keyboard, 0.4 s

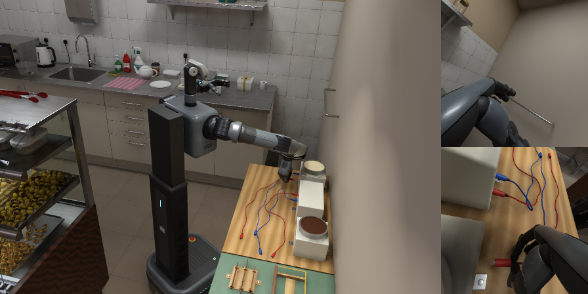R 455 1220 1764, 30 91 29, -61 42 -67, 0, tips 17 36 107, 24 53 109, 6 44 67, -13 41 60. L 45 811 2214, 85 23 -47, -52 42 -74, 96, tips 17 13 122, 29 -106 123, 6 -107 125, -18 -107 121. Base. Camera 1254, 2 49 87, 100 -3 0

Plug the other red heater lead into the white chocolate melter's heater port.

R> d12 f1 s3 e1
